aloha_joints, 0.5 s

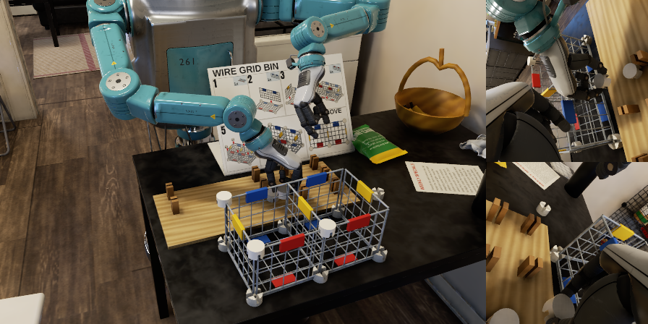R joints 78 6 -78 68 61 -53 7, 581 78 73, 0 0 -100, 58 82 0, 14, tips 15 27 124, 15 68 125, 6 44 66. L joints 102 51 -92 122 54 -69 15, 532 190 200, 32 40 -86, -62 78 13, 34, tips 15 -13 125, 15 -80 125, 6 -43 74. Torso joints 235. Camera 1319 -299 681, -79 29 -54, 34 94 0
[1.777, 0.887, -1.601, 2.138, 0.942, -1.207, 0.266, 0.35, 0.015, -0.013, 0.125, 0.015, -0.080, 0.125, 0.006, -0.043, 0.074, 1.363, 0.104, -1.360, 1.194, 1.067, -0.926, 0.117, 0.14, 0.015, 0.027, 0.124, 0.015, 0.068, 0.125, 0.006, 0.044, 0.066, 0.235]

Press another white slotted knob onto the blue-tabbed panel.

[1.777, 0.886, -1.601, 2.137, 0.942, -1.207, 0.266, 0.35, 0.015, -0.013, 0.125, 0.016, -0.080, 0.125, 0.006, -0.044, 0.074, 1.524, 0.098, -1.256, 1.174, 1.164, -1.095, 0.117, 0.00, 0.016, 0.044, 0.120, 0.017, 0.053, 0.121, 0.006, 0.045, 0.063, 0.235]
